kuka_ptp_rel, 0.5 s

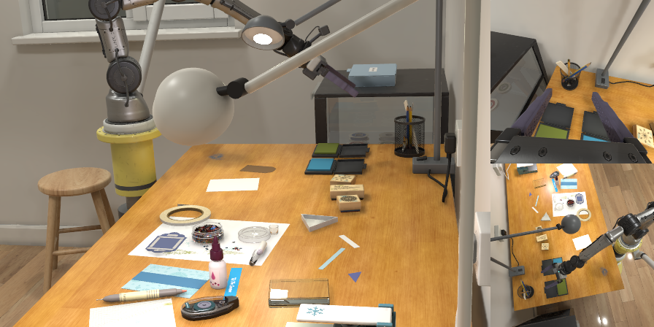R joints -19 -9 81 54 114 -8 73, 570 167 939, 77 13 -62, 15 -99 -1, 80. Camera 727 -1833 1351, -21 93 -29, 98 21 -6

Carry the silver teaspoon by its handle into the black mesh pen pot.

END
